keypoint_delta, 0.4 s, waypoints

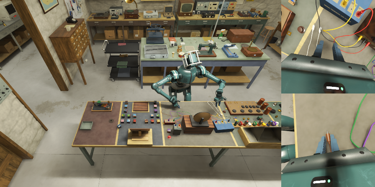R 537 1684 1401, 64 77 1, 1 0 -100, 17. L 998 1517 1282, 11 95 -29, -94 0 -35, 31. Base. Camera 2500, -1 71 71, 100 2 0

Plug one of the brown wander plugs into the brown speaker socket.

R500498499500501485500501517 L500500499500501501500501501 B500500500
